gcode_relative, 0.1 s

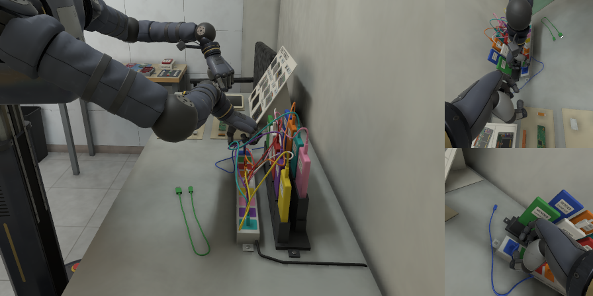R 546 118 800, 7 11 -99, 100 -5 7, 16, tips 17 24 108, 17 66 108, 6 43 74, -10 40 66, -22 39 58. L 476 294 913, 6 2 -100, -38 92 0, 9, tips 17 -30 106, 18 -64 108, 6 -43 74, -10 -40 66, -21 -39 59. Base. Camera 382 -843 1265, 9 90 -44, 100 -9 1

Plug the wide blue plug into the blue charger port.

T1 G91 G1 X-3.7 Y-2.8 Z11.7 A0.0 B0.0 C0.0 S15.9
T1 M100 (thumb) -0.1 1.3 -0.4
T2 G91 G1 X22.8 Y-12.5 Z-5.3 A0.8 B-2.0 C-1.5 S5.0
T2 M100 (thumb) 0.1 -2.2 -0.1
